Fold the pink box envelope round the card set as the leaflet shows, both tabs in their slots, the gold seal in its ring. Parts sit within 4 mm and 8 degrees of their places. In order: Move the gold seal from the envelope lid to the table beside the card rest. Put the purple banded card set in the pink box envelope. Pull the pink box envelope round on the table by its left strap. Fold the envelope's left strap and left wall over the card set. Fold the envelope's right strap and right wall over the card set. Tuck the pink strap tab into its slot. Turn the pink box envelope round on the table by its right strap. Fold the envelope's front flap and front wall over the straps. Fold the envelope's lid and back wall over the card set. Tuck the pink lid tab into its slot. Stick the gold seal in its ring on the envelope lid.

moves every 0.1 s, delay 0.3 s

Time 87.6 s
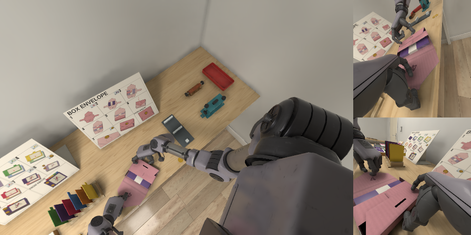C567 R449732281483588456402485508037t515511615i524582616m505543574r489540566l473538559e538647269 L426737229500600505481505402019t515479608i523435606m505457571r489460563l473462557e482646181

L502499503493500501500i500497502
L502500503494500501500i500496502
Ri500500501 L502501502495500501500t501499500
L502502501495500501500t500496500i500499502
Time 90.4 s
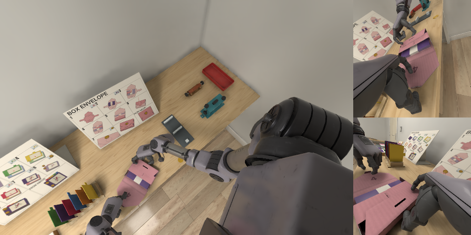C567 R449731281482588456402484508037t517511614i524583616m505543574r489540566l473538559e538647268 L425734229500600502482502402032t515486609i524422611m505456574r489460566l473462559e483647181

L503501506501500500500
Ri500497500 L504501507498500500500
L504499505
Rt500500501 L503495503
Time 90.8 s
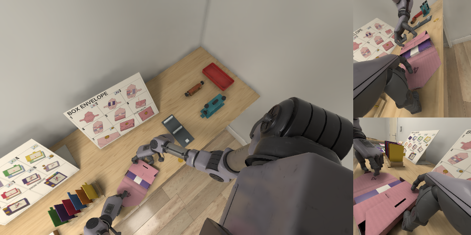C567 R449732281482588456402485509037t516511614i524582615m505543574r489540566l473538559e538647268 L425736231502599511479511403032t515486609i524422611m505456574r489460566l473462559e478646181

L502491501499500500500t501500501
Ri500497501 L502487502
L503482504
Ri500498501 L505476507
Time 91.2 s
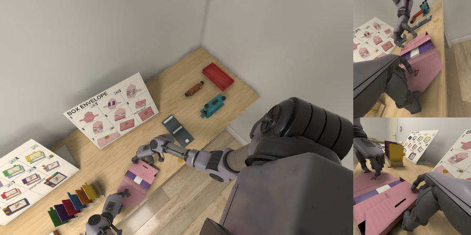C567 R449732281482588456402485509037t516510614i524581615m505543574r489540566l473538559e538647268 L426735233502600509479509403032t515486609i524422611m505456574r489460566l473462559e480646183

L507470512502498497500
L509467517505497492500t500498499
L512466524508496488500t500497499
Rt500501499i500499500 L515469530509495487500
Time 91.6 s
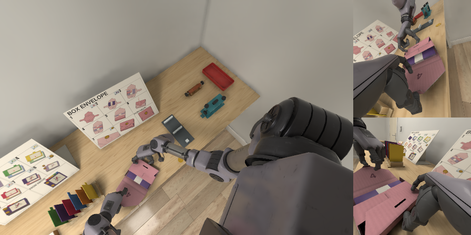C567 R449731281482588456402485509037t515510615i524581616m505543574r489540566l473538559e538647268 L427726235502600508479508403033t515487611i524422611m505456574r489460566l473462559e485647182

L518475534510495487500t500497499
L519483535510496487500
R502503499t501501500i500500501 L518491534510497488500
L517499531509497489500
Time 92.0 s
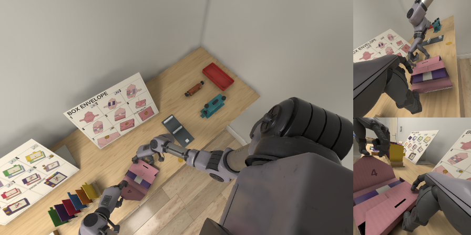C567 R449731281482588456402485508037t515510615i524581616m505543574r489540566l473538559e538647268 L432714244514597517486519403032t516486610i524422611m505456574r489460566l473462559e489647183

L517504530509497490500
L517507530509498490500
L507501515508497492500t500504506i500496505
L492491489504494496500t500505506
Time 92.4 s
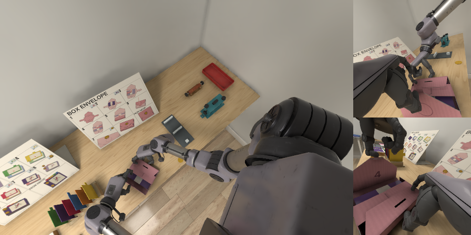C567 R449731281482588456402485508036t515511614i524581616m505543574r489540566l473538559e538647268 L441709260531589533497535406030t515485609i524422611m505456574r489460566l473462559e490647188

Ri500500501 L481485470502493498500t500505506
Rt501500501 L479484467501493498500t500504503
L477490466500492499500
L477501464499491500500t500500499
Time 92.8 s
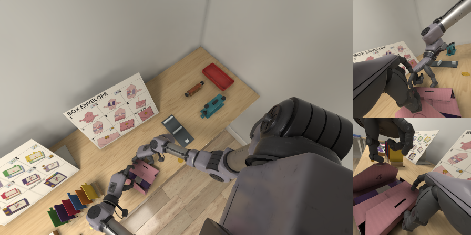C567 R449731281482588456402484508036t515511614i524581616m505543574r489540566l473538559e538647268 L442707263536583542506543410036t515488614i524418615m505456574r489460566l473462559e488647189

Ri500501500 L477508462499491501500t500499498
L476510460499491501500
Rt501500500i500501500 L483507470499494500500
L492503487500497500500
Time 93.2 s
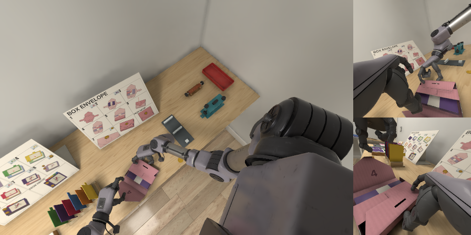C567 R449731281482588456402484508036t515511615i524581616m505543574r489540566l473538559e538647268 L432705248532583546517543411038t515490616i524418616m505456574r489460566l473462559e486647175

hold
Ri500501501
L500500500
L496509491498497503500
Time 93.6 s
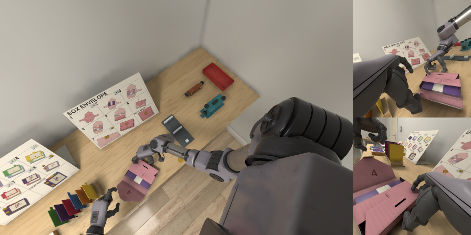C567 R449732281482588456402485508037t515511615i524582615m505543574r489540566l473538559e538647268 L426707239528583548523543413037t515489615i524418616m505456574r489460566l473462559e483646165

L490524478495492506500
Rt500500499 L489538474490491506500
L491547481485492503500
L497542498488494499500
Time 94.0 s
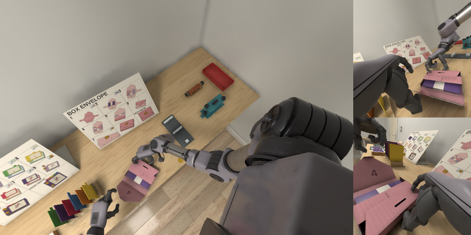C567 R449732281482588456402485508037t516511615i524582616m505543574r489540566l473538559e538647268 L424710237524585547525542412037t515489615i524418616m505456574r489460566l473462559e483646164

L505531510496496496500
L511517519503497498500
Rt500500501 L515507524508498503500
L518502526509499505500
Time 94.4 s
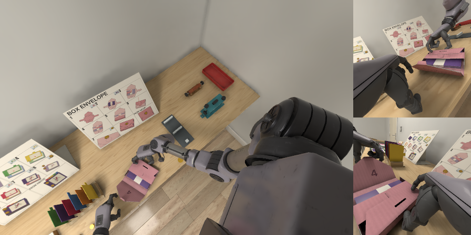C567 R449732281482588456402484509037t516511614i524582616m505543574r489540566l473538559e538647268 L422728231518592536533528410037t515489615i524418616m505456574r489460566l473462559e482646167

L519501528509499506500
L517502528506500504500
L517503526504501501500
L513503523502501499500
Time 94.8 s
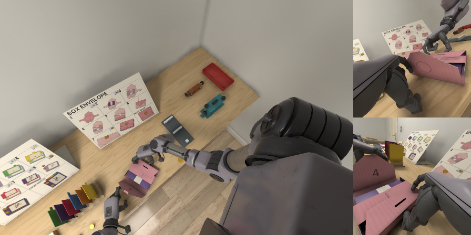C567 R449732281482588456402485509037t515511615i524582616m505543574r489540566l473538559e538647268 L428731242514588546534539415037t515489615i524418616m505456574r489460566l473462559e483647173

Ri500501501 L510503517500501497500
L506503511i500498501
L504502506499500499500
L503501504498501498500
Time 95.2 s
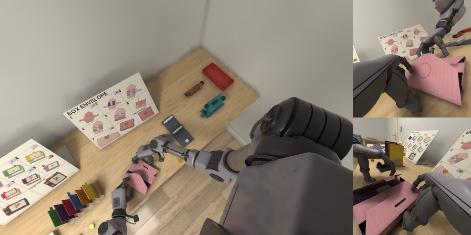C567 R449732281482588456402485509037t515511615i524582616m505543574r489540566l473538559e538647268 L434732252513586550533544416037t515489614i524419615m505456574r489460566l473462559e485647179

Rt500501499 L503499505497501497500
L504497505496501496500i500497501
L504496505495499496500i500496501
L502495505496498495500i501496501
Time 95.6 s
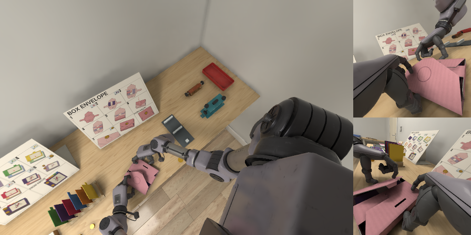C567 R449732281482588456402484509037t515510615i524582616m505543574r489540566l473538559e538647268 L435732254516586548534541415036t515489615i524420615m505456574r489460566l473462559e486647182

L500495504497496494500i500497501
R500503498500498502500 L499496504497494494500
R499504498500496507500 L500497505496492493500t503498499
R499504499500497508500i500501501 L500499506496492493500t503497499i500500499
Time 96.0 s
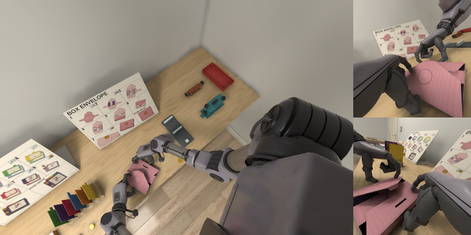C567 R450731281482588456402484508037t514511614i524582616m505543574r489540566l473538559e538647268 L436730256521587544537534414040t513491615i524417616m505456574r489460566l473462559e489647184

R501503500500500507500t502500501 L501502506497492495500i500501499
R501502501500502505500 L501504505499492496500t503498500i500502499
R501502501500503502500 L502505504501493497500i500502500
R501501501500503501500t502500500 L501504502501495498500
